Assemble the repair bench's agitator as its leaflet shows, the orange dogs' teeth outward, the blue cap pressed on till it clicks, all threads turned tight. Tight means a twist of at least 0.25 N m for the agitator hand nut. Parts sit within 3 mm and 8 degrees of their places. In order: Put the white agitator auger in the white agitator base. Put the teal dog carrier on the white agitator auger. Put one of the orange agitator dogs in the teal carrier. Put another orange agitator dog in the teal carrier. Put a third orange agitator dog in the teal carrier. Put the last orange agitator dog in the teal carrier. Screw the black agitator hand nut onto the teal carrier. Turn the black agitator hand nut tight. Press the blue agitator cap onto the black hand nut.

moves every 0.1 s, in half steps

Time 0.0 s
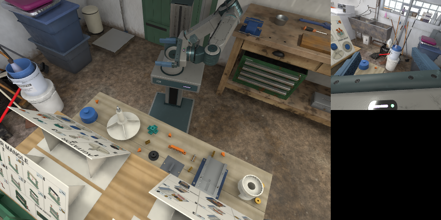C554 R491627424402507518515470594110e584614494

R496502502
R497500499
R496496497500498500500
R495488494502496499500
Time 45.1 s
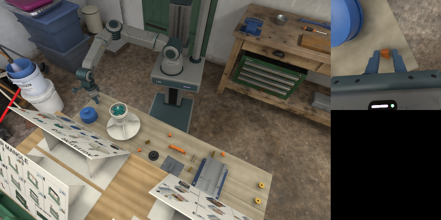C554 R390737439500600500443500582027e422657518

R500500500
hold
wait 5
R502500499
hold
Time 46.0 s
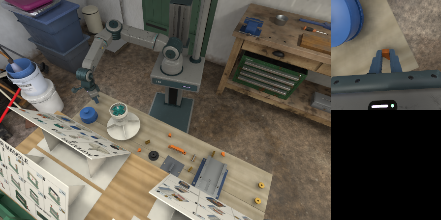C554 R390737439500600500443500582015e422657518

hold
hold
R500478500e503494505
R500454500e505482506
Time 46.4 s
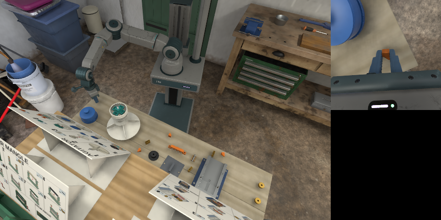C554 R390734439500600500443500582015e422657518

R500440500500498500500e509470505
R502434499500494500500e511466504
R504420498500490500500e512462503
R508410494500488500500e513460498
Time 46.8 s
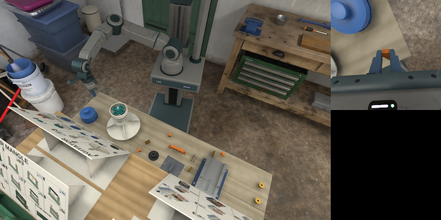C554 R391718438500600499438500579015e424649519

R525412479500488500500e513458489
R545422465500486500500e513458481
R561436455500484500500e509466473
R567446450500484500500
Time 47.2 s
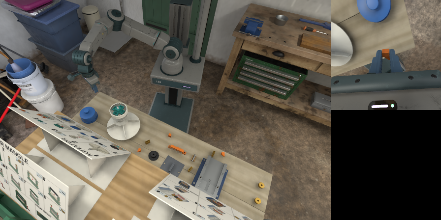C554 R401702431499600499430500572015e427641516

R569454445500486500500
R572460443502486499500
R574462442501486497500
R572464443499486498500e507482454
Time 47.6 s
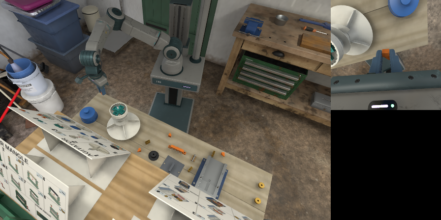C554 R417693418500600500423500564015e429634506

R573464445500486500500e509484454
R573464445500486500500e511482448
R574466442500486500500e512482446
R572474443499488498500e511486446
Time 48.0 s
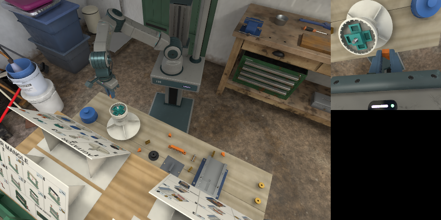C554 R433685406500600500417500555015e431630495

R563492452500488500500e510494451
R550506460500488500500
R535516472500492500500
R521520483499496498500
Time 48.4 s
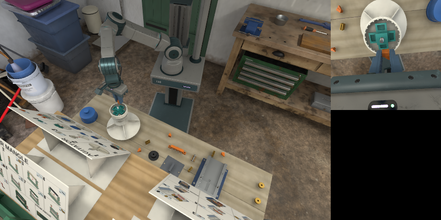C554 R443687398500600500413500549015e433630486

R510514493
R502506499498498501500
hold
R500500500500500500500
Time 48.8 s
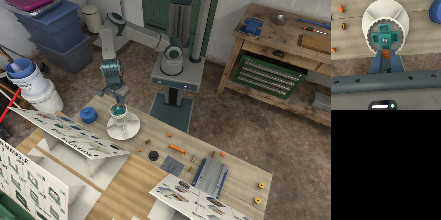C554 R444688398500600499412500548015e433630485

hold
R499504498
R499508498502498499500
R499512498502496499500
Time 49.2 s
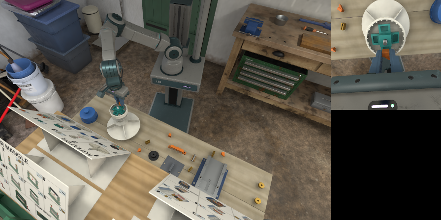C554 R444689398500600500412500548015e432631485

R497512499
R498510501500498500500
R500508500
R500508500
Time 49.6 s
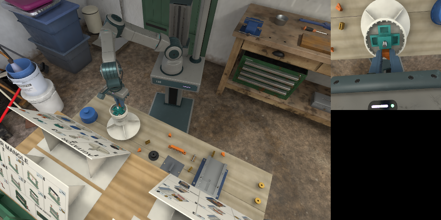C554 R443692397500600500411500547015e432632484

R500508500
R500508500
R500508500
hold
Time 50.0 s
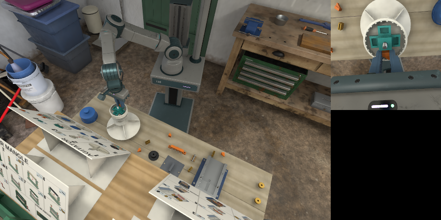C554 R443693398500600500411500546015e432633484

R500502500
hold
hold
R500500500500500500510
hold
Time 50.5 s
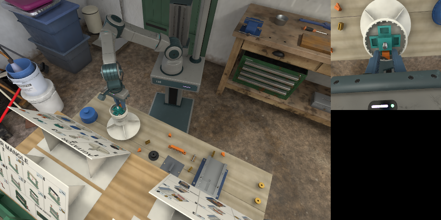C554 R443693398500600500411500546025e431633484

hold
hold
R500496500
R504474498
R512450497500500500503e511482495
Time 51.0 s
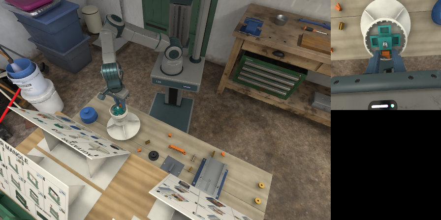C554 R444691397500600500412500547025e432632484

R545458487e515482481
R577486476e519484466
R596510469e520490455
R599526470500498500500e520496448
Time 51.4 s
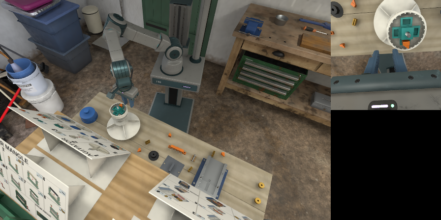C554 R458687393500600500411500547028e436628478

R599532470e520500444
R598532468e524500440
R599534470e528502438
R597536471e530506437
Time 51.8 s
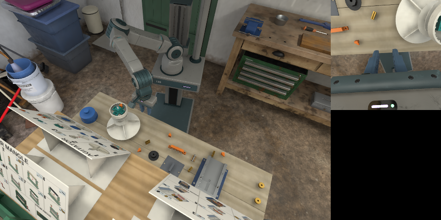C554 R480694386500600500411500546028e441628465

R593544473e530512434
R589552473500498500500e530518434
R581564474e529526435
R571574477e526532439
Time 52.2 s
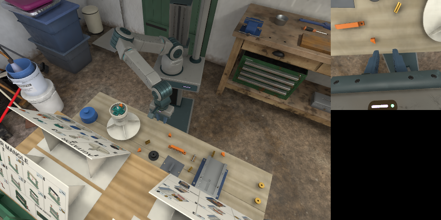C554 R499706381500600501411499545028e448632450

R554580483
R540578487
R525562492497498499500
R513542496
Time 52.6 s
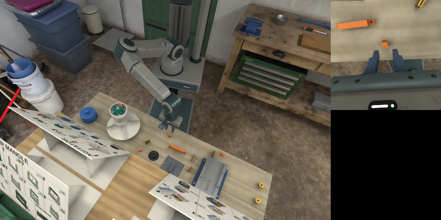C554 R509722378500600500410499545028e452639440

R506522499
hold
R500500500
hold
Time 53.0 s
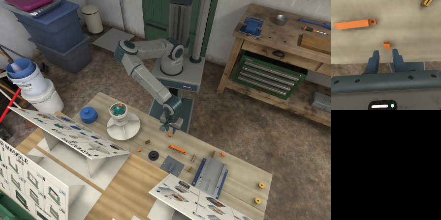C554 R510725378500600500410500544028e453640439

R500502500
R498518501e496516495
R496538502502500499500
R496546502
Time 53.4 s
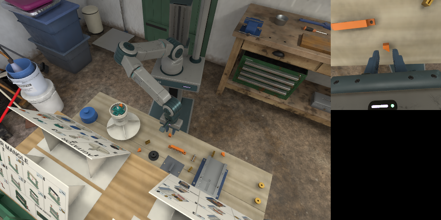C554 R509729378500600500410500544028e452643438

R498542501
R500532500
R500526500
R500514500
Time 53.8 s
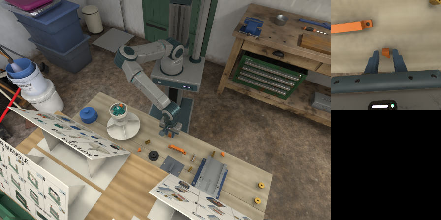C554 R509736378500600501410500544028e452647437

hold
hold
R498500501500500500472
hold
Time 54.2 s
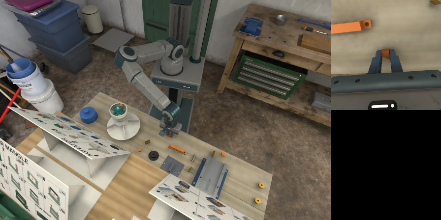C554 R509737378500600500410500544015e452647437

hold
hold
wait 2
R500476500
R500450500500498500500e499478512
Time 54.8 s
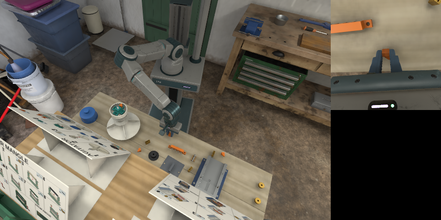C554 R509733378500600500410500544015e452646437

R500436500500492500500e498474514
R496432500500484500500e499472516
R480422505500472500500e490470529
R459418511500464500500e478472542
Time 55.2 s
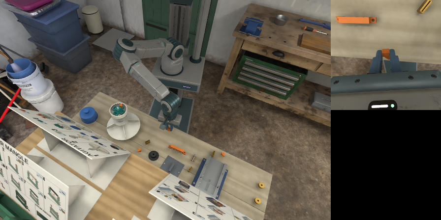C554 R506718379500600500404500529015e451639442

R436426515500460500500e467480551
R422436518501458502500e463488556
R415444521501458502500
R411448523502460499500
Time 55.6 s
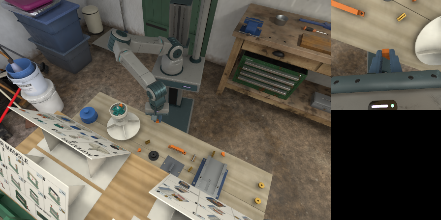C554 R489704383500600500400500498015e443636454

R411450523502460499500
R410452521501460502500e470504552
R410452521501460502500
R410452521500460500500
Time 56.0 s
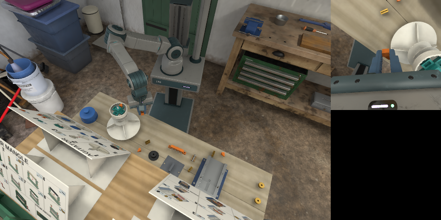C554 R470693387500600500405500468015e436636466

R410452521500458500500
R410452521501458502500e482506537
R410452521501460502500e484508532
R410454521501460502500e487506528
